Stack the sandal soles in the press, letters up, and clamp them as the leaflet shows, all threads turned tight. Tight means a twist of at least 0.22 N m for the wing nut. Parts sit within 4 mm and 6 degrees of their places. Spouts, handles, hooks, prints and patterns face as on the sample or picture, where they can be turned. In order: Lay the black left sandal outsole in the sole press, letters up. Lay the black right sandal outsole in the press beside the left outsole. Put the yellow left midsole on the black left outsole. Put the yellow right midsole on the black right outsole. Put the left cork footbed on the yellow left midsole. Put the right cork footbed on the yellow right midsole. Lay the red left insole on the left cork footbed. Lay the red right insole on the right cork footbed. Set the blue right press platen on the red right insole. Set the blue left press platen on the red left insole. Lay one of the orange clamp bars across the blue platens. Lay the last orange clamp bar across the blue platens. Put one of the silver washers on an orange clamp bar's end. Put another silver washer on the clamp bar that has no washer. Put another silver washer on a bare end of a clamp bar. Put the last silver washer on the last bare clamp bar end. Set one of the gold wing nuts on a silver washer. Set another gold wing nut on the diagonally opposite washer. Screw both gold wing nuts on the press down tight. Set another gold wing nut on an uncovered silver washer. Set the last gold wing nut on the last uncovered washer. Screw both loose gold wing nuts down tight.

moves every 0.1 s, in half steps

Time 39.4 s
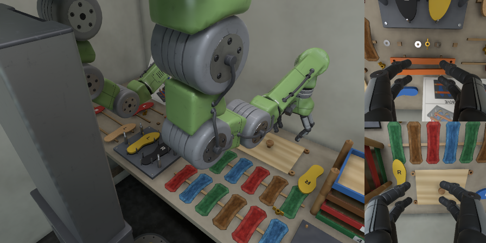C536 R594630417500600500425500566058t518463647i518537647m482537647r482463647e534584368 L497644480500600500426500567055t519535646i518465646m482464646r482536646e445602425

B513470501
B509479501
B505488500
hold
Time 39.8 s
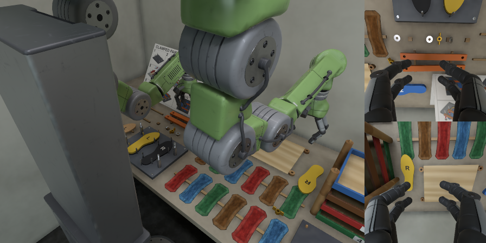C536 R602630414500600500425500566058t518463647i518537647m482537647r482463647e545584365 L505644477500600500426500567055t519535646i518465646m482464646r482536646e455602421

hold
hold
hold
hold
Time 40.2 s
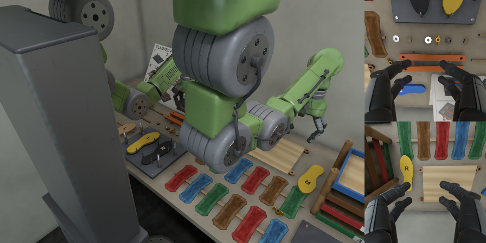C536 R601630415500600500425500566058t518463647i518537647m482537647r482463647e545584365 L503644478500600499426501567055t519535646i518465646m482464646r482536646e455602421

hold
hold
hold
hold
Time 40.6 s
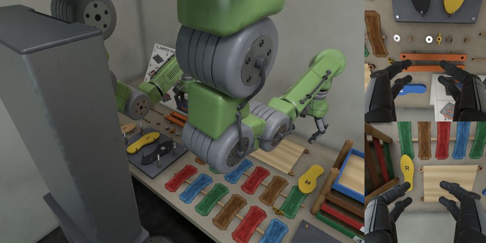C536 R602630415500600500425500566058t518463647i518537647m482537647r482463647e545584365 L504644478500600500426500567055t519535646i518465646m482464646r482536646e455602421

hold
R497506500e503508503 L497506500e503508503
R499522498e503522503 L499522498e503522503
R500538497e501536502 L502538499e501536502
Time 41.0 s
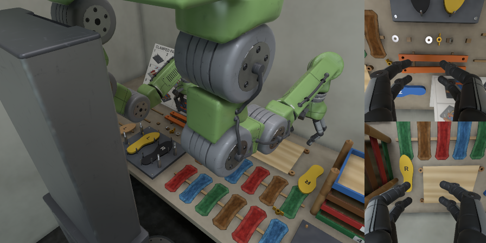C536 R601633415500600500425500566058t518463647i518537647m482537647r482463647e545587365 L504648478500600499426500567055t519535646i518465646m482464646r482536646e455604421

R500546497e501544502 L502546499e501544502
R499550498e501548502 L499550498e500548500
R497548500e501548502 L497548500e500546500
R497538500e503542503 L497538500e501542502
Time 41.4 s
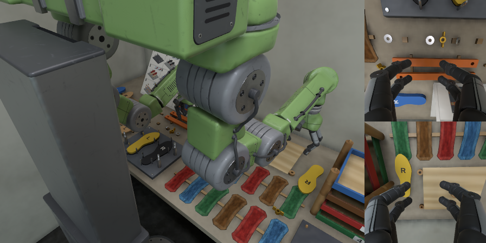C536 R602644415500600500425500566058t518463647i518537647m482537647r482463647e545597365 L504658478500600499426500567055t519535646i518465646m482464646r482536646e455614421

R499520498e503528503 L499522498e503532503
R499506498 L499506498
hold
hold
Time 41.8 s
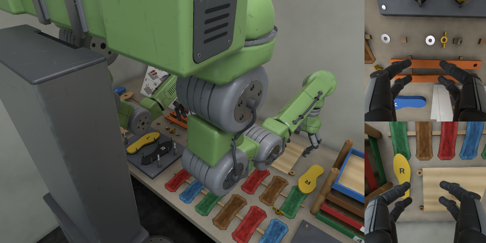C536 R602646415500600500425500566058t518463647i518537647m482537647r482463647e545600365 L504660478500600500426500567055t519535646i518465646m482464646r482536646e455618421

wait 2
Rt500498500i500501500m500501500r500499500
Rt500490502i500510502m500510502r500490502
Rt500478503i500523502m500523502r500477502
Rt500467501i500531501m500531501r500469501
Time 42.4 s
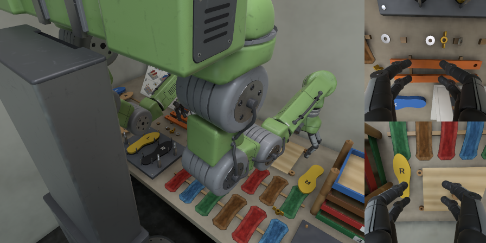C536 R602646415500600500425500566076t518454649i518546649m482546649r482454649e545600365 L504660478500600499426500567055t519535646i518465646m482464646r482536646e455618421

Rt500473498i500528498m500528498r500472498
hold
Rt500494498
hold
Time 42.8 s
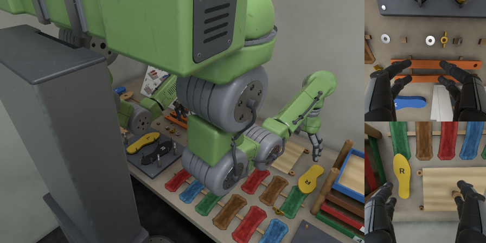C536 R602646415500600500425500566126t518427647i518573647m482573647r482427647e545600365 L504660478500600499426500567055t519535646i518465646m482464646r482536646e455618421

hold
hold
R506508479501518502500t500508500i500496500m500496500r500504500
R511516461505540503500t500513500i500490500m500490500r500510500
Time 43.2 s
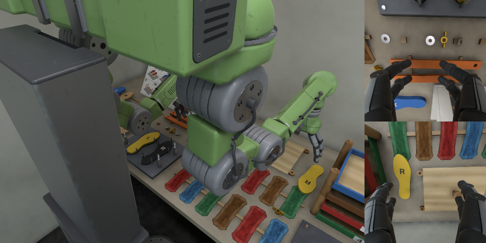C536 R602647413500600500428499570126t518427647i518573647m482573647r482427647e545601364 L504660478500600499426500567055t519535646i518465646m482464646r482536646e455618421

R513518457508556503500i500489500m500489500r500511500
R511516464510566505500t500509499i500490499m500490499r500510499
R509514468508570503500t500506499i500490499m500490499r500510499
R508514469510572502500t500505500i500489500m500489500r500511500
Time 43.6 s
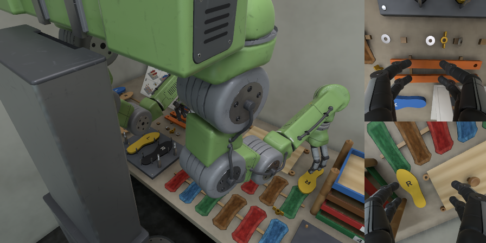C536 R605651405498600507468492594102t518441646i518559647m482559647r482441647e544607358 L504660478500600500426500567055t519535646i518465646m482464646r482536646e455618421

R506514471510572499500t500505500i500489500m500489500r500511500
R506512471510572499500t500506500i500495500m500495500r500505500
R506512471510570496500t500507500i500496500m500496500r500504500
R506514471510572496500t500500501i500494500m500494500r500506500
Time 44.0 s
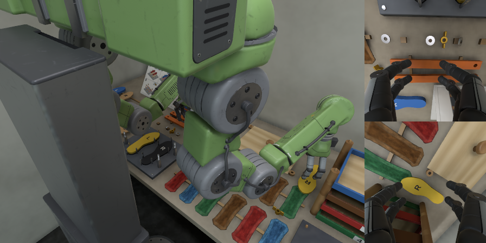C536 R607654399505599515520485597086t518448646i518550647m482550647r482450647e540614353 L504660478500600499426500567055t519535646i518465646m482464646r482536646e456618421

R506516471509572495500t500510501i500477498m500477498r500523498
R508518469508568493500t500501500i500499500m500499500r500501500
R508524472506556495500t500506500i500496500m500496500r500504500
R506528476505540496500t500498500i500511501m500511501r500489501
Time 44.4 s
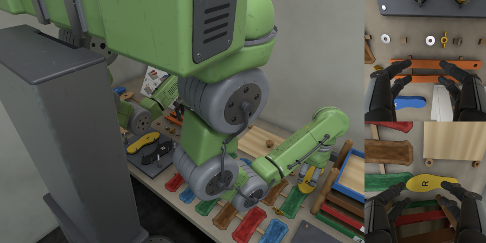C536 R609658393516598515563478575073t518452647i518541647m482541647r482459647e534619349 L504660478500600500426500567055t519535646i518465646m482464646r482536646e456618421

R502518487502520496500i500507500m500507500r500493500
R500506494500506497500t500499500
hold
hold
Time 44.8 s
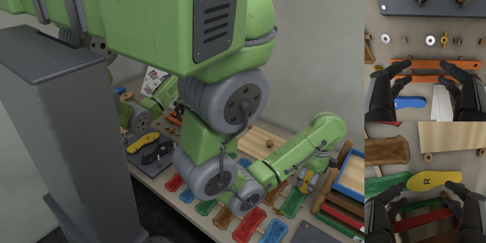C536 R610661392519597514569476568079t518452647i518547647m482547647r482453647e532620348 L504660478500600500426500567055t519535646i518465646m482464646r482536646e456618421

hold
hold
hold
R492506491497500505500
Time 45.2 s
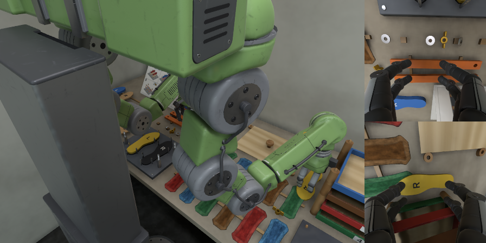C536 R610661392519597514569476569080t518452647i518548647m482548647r482452647e532620348 L504660478500600500426500567055t519535646i518465646m482464646r482536646e456618421

R488512484492500509500
R489516481489498509500
R489516481489498509500
R488520484494500508500
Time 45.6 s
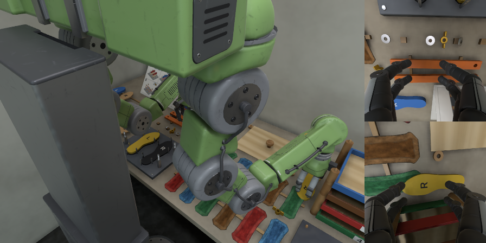C536 R607664388512599508570486570080t518452647i518548647m482548647r482452647e533620348 L504660478500600500426500567055t519535646i518465646m482464646r482536646e456618421

R492524488495500504500
R495522494
R497516500
R501508504502500499500
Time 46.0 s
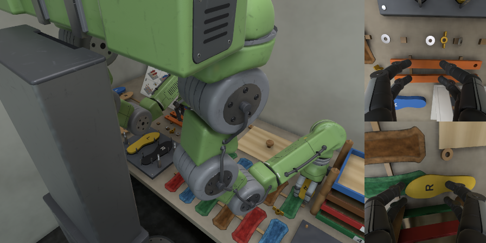C536 R606669386510599506570488571080t518452647i518548647m482548647r482452647e533621348 L504660478500600500426500567055t519535646i518465646m482464646r482536646e456618421

R506502510
R512498514503500497500
R513496515503500497500
R514496517505500496500
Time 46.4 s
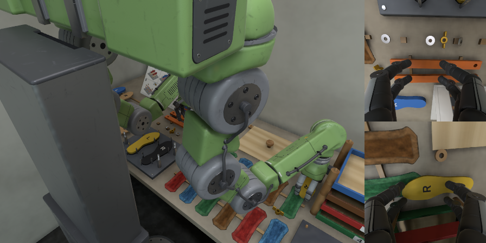C536 R609669389512599508570486570080t518452647i518548647m482548647r482452647e534620349 L504660478500600500426500567055t519535646i518465646m482464646r482536646e456618421

R514498519
R513498518503500497500
R512498516505500496500t500500499
R505498509r500501500
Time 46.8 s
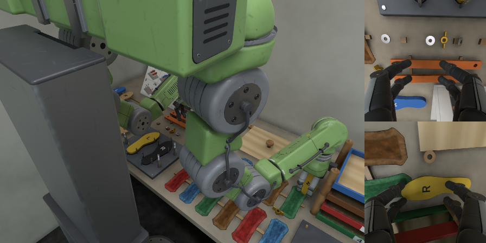C536 R612669393514599510569483570080t518452647i518548647m482548647r482451646e537620350 L504660478500600500426500567055t519535646i518465646m482464646r482536646e456618421

hold
hold
hold
R505498506
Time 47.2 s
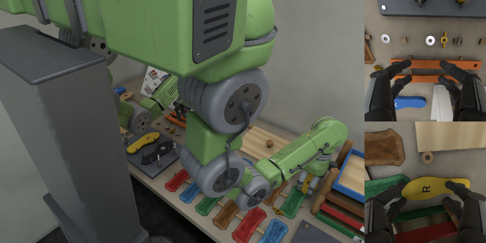C536 R612669394514598511569483570080t518452646i518548647m482548647r482451646e537620350 L504660478500600500426500567055t519535646i518465646m482464646r482536646e456618421

R512498514502500496500r500502500
R517498522503500495500
R521496527505500496500r500501500
R523496530506500495500
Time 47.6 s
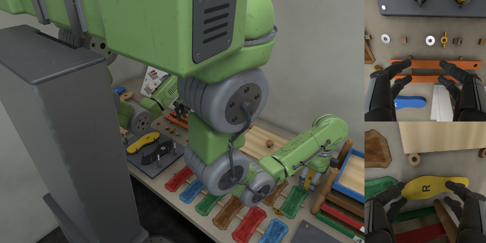C536 R617668399517598513569479570080t518452646i518548647m482548647r482452646e540619353 L504660478500600500426500567055t519535646i518465646m482464646r482536646e456618421

R525496531506498495500
R522496531506500495500
R518496530506500495500t500500501
R514496525505500496500
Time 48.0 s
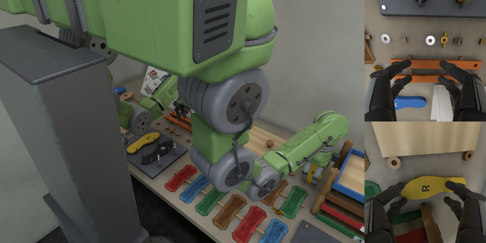C536 R622668406520597517568474569080t518452646i518548647m482548647r482452646e543618356 L504660478500600500426500567055t519535646i518465646m482464646r482536646e456618421

R510494518502500496500r500500501
R502486506
R498476504502500499500
R501476526
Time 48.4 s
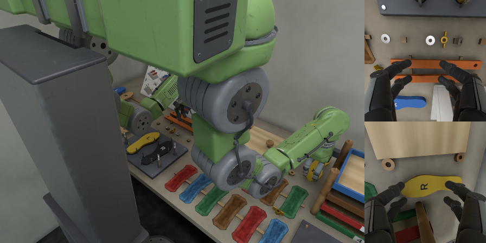C536 R623664409521596517568473569080t518452647i518548647m482548647r482452647e545617357 L504660478500600500426500567055t519535646i518465646m482464646r482536646e455618421

R505484551500494500500r500500499
R509490556495466504500
R512492548491436508500
R517494535488418508500
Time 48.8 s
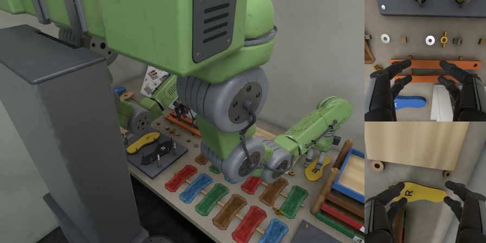C536 R625663420512598518543479588080t518452647i518548647m482548647r482452646e553611364 L504660478500600499426500567055t519535646i518465646m482464646r482536646e456618421

R521496524488412508500
R525500510485412505500
R527502500484412500500
R523506490483412499500
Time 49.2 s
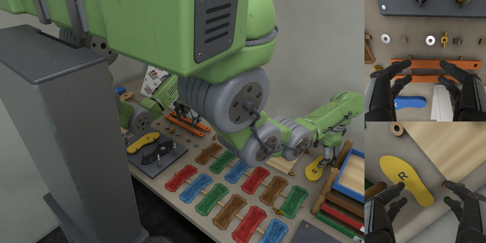C536 R631664422499600510479490597080t518452647i518548647m482548647r482452646e565599372 L504660478500600500426500567055t519535646i518465646m482464646r482536646e455618421

R517510480485414498500
R505516472488424495500
R495516470490440495500
R493508480495466497500
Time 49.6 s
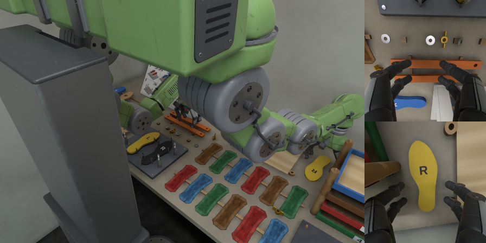C536 R632667416499600500434499575080t518452647i518548647m482548647r482452646e568595374 L504660478500600500426500567055t519535646i518465646m482464646r482536646e455618421

R495502491
hold
hold
Rt500502499i500497500m500497500r500503500
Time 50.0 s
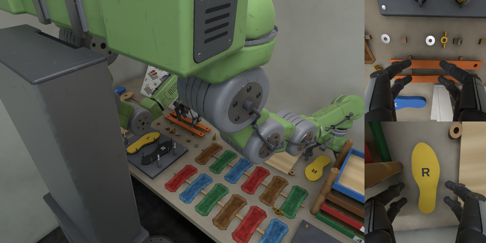C536 R632668416499600500433499574080t518452647i518548647m482548647r482452646e568596373 L504660478500600499426500567055t519535646i518465646m482464646r482536646e455618421

R497500500t500508495i500492494m500492494r500509494
R494508502500500497500t500512490i500488489m500488489r500513489
R493516504t500510489i500494493m500494493r500507493
R493522504t500505493i500496493m500496493r500504493
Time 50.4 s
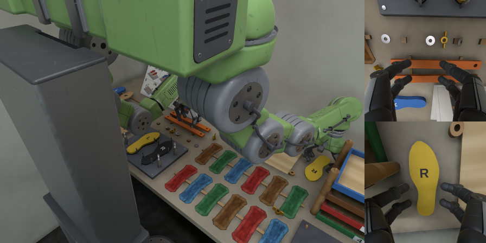C536 R631670417500600500433500574057t518464637i518537638m482537638r482464638e567597374 L504660478500600500426500567055t519535646i518465646m482464646r482536646e455618421

R495522504t500502496i500498496m500498496r500501496
R496520501t500501499
R497514500
R499506498t500501503i500496499m500496499r500504499
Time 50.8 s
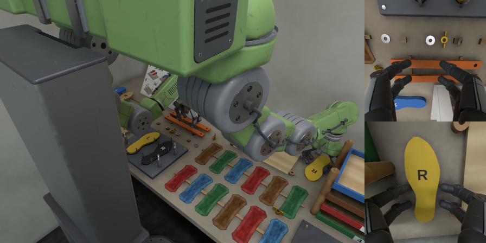C536 R631674417500600500433500574054t518465635i518535634m482535634r482465634e568597374 L504660478500600500426500567055t519535646i518465646m482464646r482536646e455618421

Rt500506502i500488497m500488497r500512497
R496500498t500499501i500501500m500501500r500500501
Rt500500498m500503501r500497501
Rt500498496
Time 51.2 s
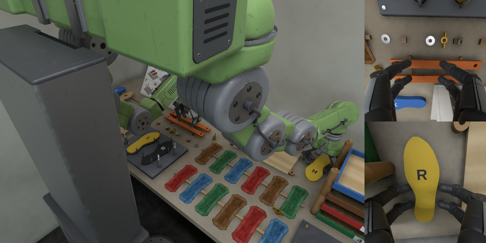C536 R631674417500600500433500574052t518466635i518533634m482533634r482468634e568597374 L504660478500600500426500567055t519535646i518465646m482464646r482536646e455618421

hold
Rt500502496i500498496m500499496r500501496
Rt500506497i500495496m500497496r500504496
R499500498t500506498i500495497m500496497r500504497
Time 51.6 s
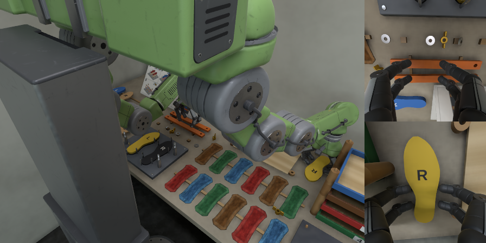C536 R631675417500600500433500574047t518469631i518531631m482531631r482469631e568597374 L504660478500600500426500567055t519535646i518465646m482464646r482536646e455618421

R499504498i500495499m500496499r500504499
R497506500t500497502i500499500m500495500r500505500
Rm500495500r500505500
Rm500495500r500505500
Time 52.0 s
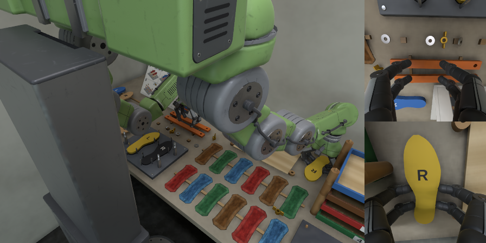C536 R631675417500600500433500574047t518468632i518530630m482527631r482473631e568597374 L504660478500600500426500567055t519535646i518465646m482464646r482536646e455618421

Rt500500499i500499500m500499500r500501500
Rt500503499i500495499m500496498r500504498
Rt500505499i500492498m500493497r500507497
Rt500506498i500491497m500491496r500509496
R497500497t500505499m500492497
hold
R497492497r500508498
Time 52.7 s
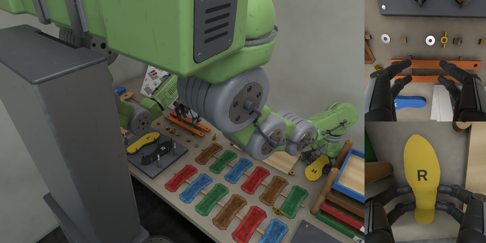C536 R631676417500600500433500574043t518470631i518528630m482525630r482474630e568597374 L504660478500600500426500567055t519535646i518465646m482464646r482536646e455618421

R494480500
R485462505
R468448509
R438440517
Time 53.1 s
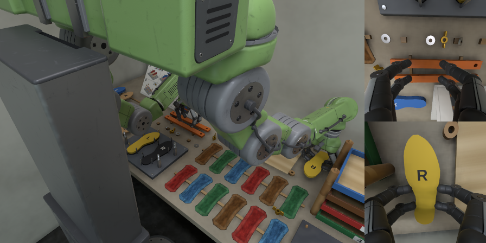C536 R628669418501600500433500574042t518470631i518528630m482525630r482474630e564599373 L504660478500600499426500567055t519535646i518465646m482464646r482536646e455618421

R410436525e439516494 Le503502503
R395432522
R395430517
R403436510
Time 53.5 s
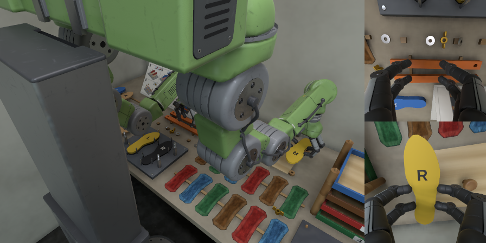C536 R607655423501600501433500574042t518470631i518528630m482525630r482474630e550603370 L504660478500600499426500567055t519535646i518465646m482464646r482536646e455618421

R413442507
R430452505
R449464505
R470480502
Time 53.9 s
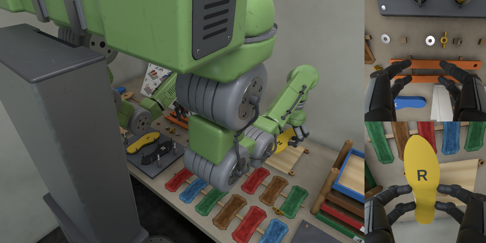C536 R592644424501600501433500574042t518470631i518528630m482525630r482474630e542602368 L504660478500600499426500567055t519535646i518465646m482464646r482536646e456618421

hold
hold
hold
hold
